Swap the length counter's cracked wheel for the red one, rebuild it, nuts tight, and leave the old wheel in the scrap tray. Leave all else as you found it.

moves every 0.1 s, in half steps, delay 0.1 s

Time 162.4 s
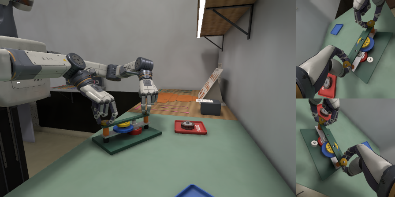C512 R458554392500600500596500473021t509530623i525566625m506565625r490543556l478542551e406503319 L493554426500600500484500599019t519471624i523440624m506434625r490458556l478458551e442517513

Rt516520493i497489497m500492497 L510500504500518498500
hold
L510500502500502500500
hold
Rt515518494m500493498 Lt493485495i500504499m500509497
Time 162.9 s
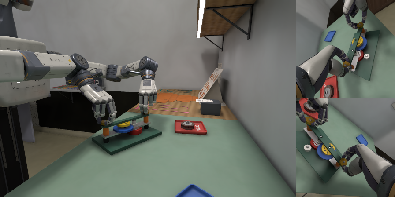C512 R457554391501600500590499457020t509530623i525567625m506564624r490543556l478542551e409504323 L492554426500600500502500600018t520470624i523441624m506435625r489457556l478458551e443518510

R504498506t507508498i498495499m500497499 Lt494493498i500502500m500504499
Rt500499500i500501500m500501500 L512498504t500501500i500499500m500499500
R504498506t500498500i500503500m500503500 Lt499503500i500498500m500497500
R504496506t501501500i501500500m500500499 L508498502t498500500i499501500m500501500
R502492506t502499500i500501500m500501500 L506492502t497501500i499500500m500499500
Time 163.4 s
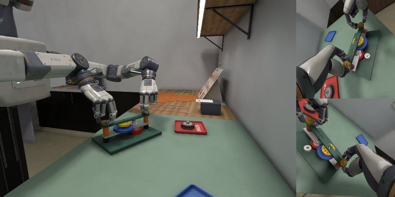C512 R458553392501600500590499457025t508527623i525569625m506566625r490543556l478542551e410503323 L493553426500600500502500600023t522473624i524437625m506432625r489457556l478458551e443518510

R502484504t503494500i500505500m500505500r500499501l500500501 L504484502500498500500t498504500i499495500m500495500
R500468502500496502500t506480500i499518500m500521500r500498503l500498504e500476498 L504466502500488500500t496519500i500479499m500480499r500501502l500501501e502476510
R498452500500492502500t505476500i499519500m501523500r500497505l500499503e498468494 L502450504500472500500t496524500i500471499m500479500r500502506l501502505
R484436498500486500500t504483501m501516500r500498506l501498505 L502434516500444500500t496518500i500479500r500502504l500502504
R466426497500478500500t502493501l501500503 L503426532502416500500i500492500r500502507l501502506
